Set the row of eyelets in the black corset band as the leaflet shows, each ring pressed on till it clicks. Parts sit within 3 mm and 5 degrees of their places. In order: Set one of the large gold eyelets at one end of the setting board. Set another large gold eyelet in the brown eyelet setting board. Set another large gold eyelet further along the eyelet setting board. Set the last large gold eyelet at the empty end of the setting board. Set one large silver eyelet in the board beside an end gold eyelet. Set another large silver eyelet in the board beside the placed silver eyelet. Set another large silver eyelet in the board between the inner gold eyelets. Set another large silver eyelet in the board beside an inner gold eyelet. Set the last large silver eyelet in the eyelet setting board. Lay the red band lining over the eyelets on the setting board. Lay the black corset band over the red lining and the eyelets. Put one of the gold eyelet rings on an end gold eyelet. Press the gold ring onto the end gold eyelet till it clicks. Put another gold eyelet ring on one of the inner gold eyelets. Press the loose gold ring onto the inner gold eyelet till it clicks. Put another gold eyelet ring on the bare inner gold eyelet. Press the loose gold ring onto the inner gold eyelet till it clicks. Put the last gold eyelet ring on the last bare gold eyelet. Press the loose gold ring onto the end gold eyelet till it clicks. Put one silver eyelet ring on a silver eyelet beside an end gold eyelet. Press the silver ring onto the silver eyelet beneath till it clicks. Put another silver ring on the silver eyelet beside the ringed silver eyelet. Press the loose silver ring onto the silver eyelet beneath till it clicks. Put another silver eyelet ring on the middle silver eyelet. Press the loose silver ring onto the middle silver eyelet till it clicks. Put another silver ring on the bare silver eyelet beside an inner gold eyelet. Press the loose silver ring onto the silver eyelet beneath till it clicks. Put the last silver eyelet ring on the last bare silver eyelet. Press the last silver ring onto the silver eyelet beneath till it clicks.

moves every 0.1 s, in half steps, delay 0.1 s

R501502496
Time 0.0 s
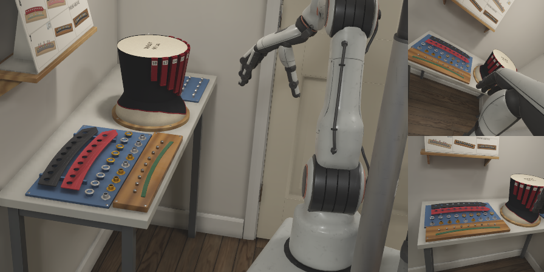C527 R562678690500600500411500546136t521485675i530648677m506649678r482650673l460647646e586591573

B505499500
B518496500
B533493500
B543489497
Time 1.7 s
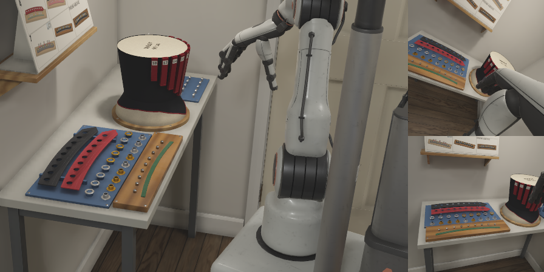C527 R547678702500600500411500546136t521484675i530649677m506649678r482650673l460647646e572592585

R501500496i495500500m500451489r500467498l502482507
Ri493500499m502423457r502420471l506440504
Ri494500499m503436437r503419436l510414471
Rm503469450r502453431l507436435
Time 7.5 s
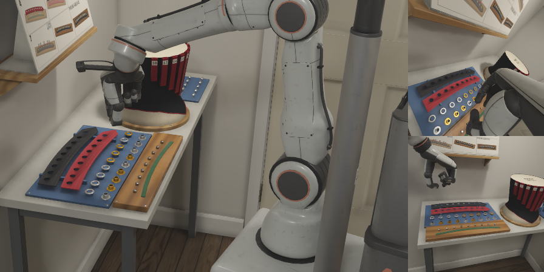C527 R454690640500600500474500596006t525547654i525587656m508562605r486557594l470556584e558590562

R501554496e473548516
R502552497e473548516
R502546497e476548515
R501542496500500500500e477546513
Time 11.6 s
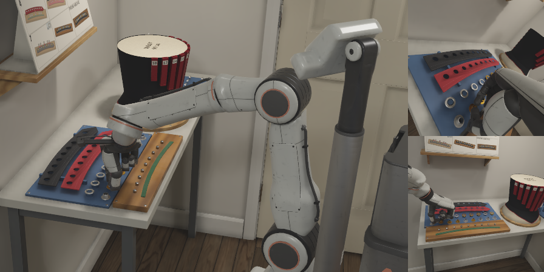C527 R453737639500600500473500596000t525551655i526580657m509562601r486557590l470556581e556635563

R564488476500484500500m500500496r500501496l501501497
R571498473502482501500m501500496r500501496l500501497
R560502475500486500500
R541502482500490500500m500500496r499501496l500501497
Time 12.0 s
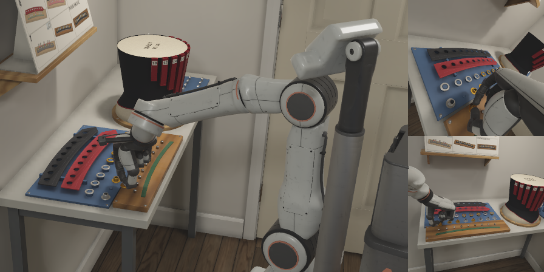C527 R465733635499600501463499593000t525552655i528580658m509562595r486558585l470557576e570633556

R518502491
R506502494498498499500m500501497r499501497l500501498
hold
Rm500502498r500502499l500501499
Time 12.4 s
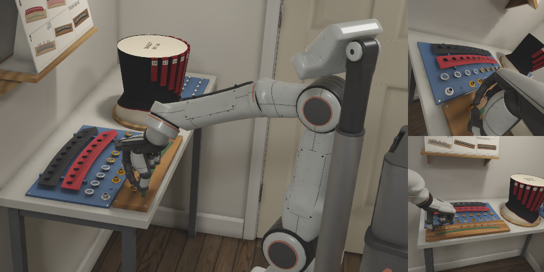C527 R471734633499600500458499591000t525552655i528580658m509563590r486559580l469559573e576634552

hold
R499510497
R499518497
R502520497
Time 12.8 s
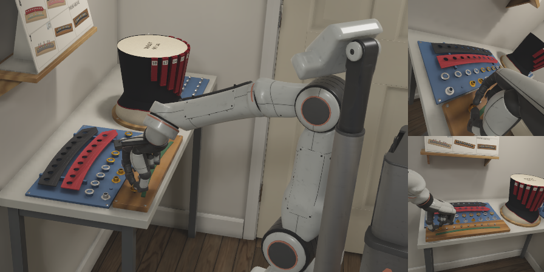C527 R470735633500600500458500591000t525552655i528580658m509564589r486560580l469560573e575634553

R502514497
Rt503516491r500501499
hold
hold
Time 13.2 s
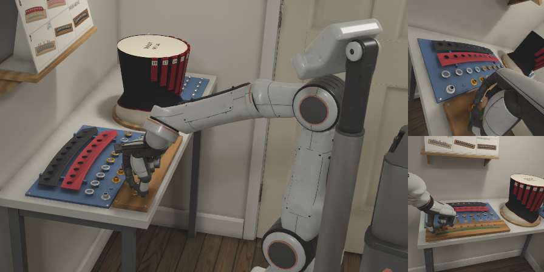C527 R471737633499600500458500591000t524552655i528580658m509564589r486561580l469560572e574633553

R501500496t503511494i500489494
Rt501503498i500497498
R501498496t500499500i501500500
R499496497t499498500i501502500
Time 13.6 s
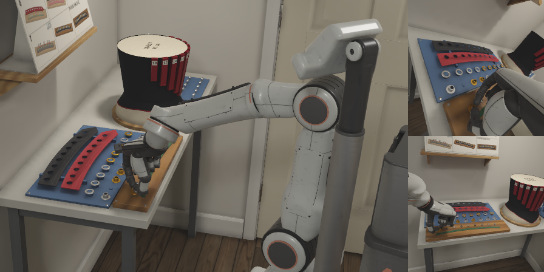C527 R471737633499600500458500591000t525552655i528580658m509564589r486561579l469560572e574634553

R498486499t499497500i500503500
R492480504500502500500t500499500m500499503r500499502l500499502
R476482522500508500500t500496500i498505500m500498509r500498506l501497504
R458490542500514500500t500497499i497504499m500497511r500498505l501497508
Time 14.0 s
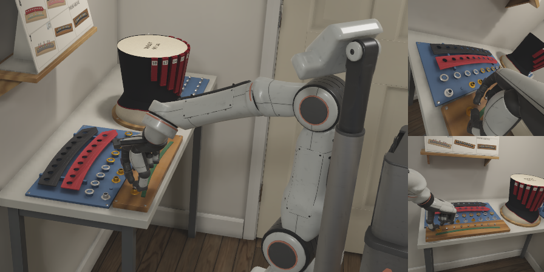C527 R469733635499600500459500591002t524550655i528583658m509563591r486560581l469559574e574633553

R445498557501516498500t500498500m500499510r500498509l500499505
R442504562503516499500m500500507l500499503
R453512548502512501500m500500503r500499506l501500502
R470514531502508501500m500500503l501500502
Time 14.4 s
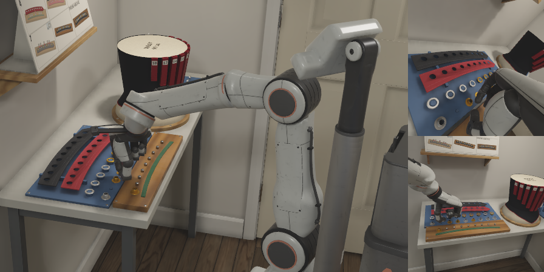C527 R458733648500600500470500595006t524547655i525587657m509562603r486557591l469556580e560634562

R486508514503506502500r500500502l501500502
R496502502l500500503
R501500496r500500501
Rl500499502
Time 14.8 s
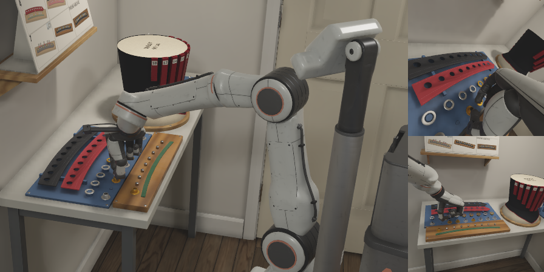C527 R455735651500600500473500596006t524547655i525587657m509561605r486557593l469556583e554635565

R501504496
R502516497
R502528497t500503500i500497500
R502526497t500505500i500495500
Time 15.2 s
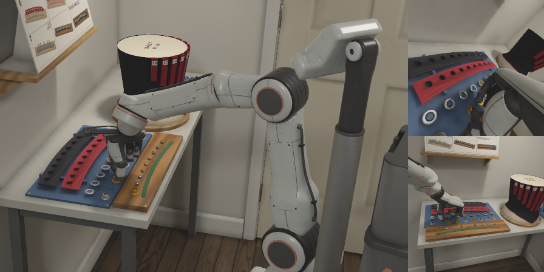C527 R455737651500600501473499596006t524547655i525587657m509561605r486557594l469555585e554635565

R501514496i500495500
Rt500504500i500495500
Rt500503500i500495500
Rt500499500i500498500
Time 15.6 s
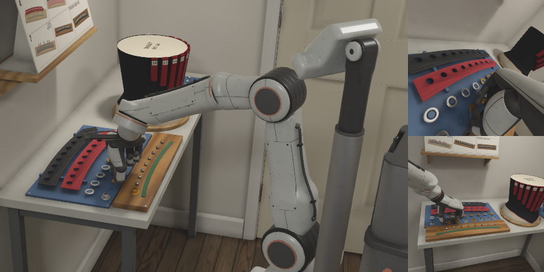C527 R455740651499600501473499596000t524552655i526581657m509561605r486557594l469555585e553635566

Rt501504497i501495497m500500498r500500499l501501499
R501500498t502510494i502490494m500500496r500500496l501501496
R502486497t502514492i503486491m500500495
R506474499500498500500i503486492m500500495r500500496l501501496
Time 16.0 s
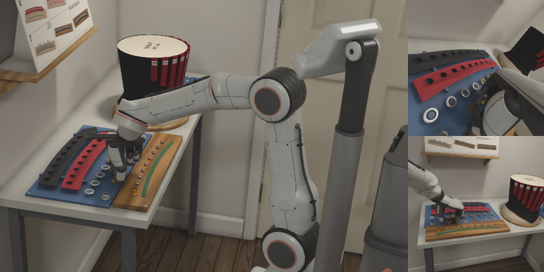C527 R455739651499600501473499596000t524552655i526580657m509562602r486557591l470556582e553635566

R521470509500494500500t502516492i503485492m500500495r500500496l501501496
R540474522500490500500m500500496r500500496
R562484534500486500500m500500496r500501496l500501497
R573494542500482500500m500500496r499501496l500501497
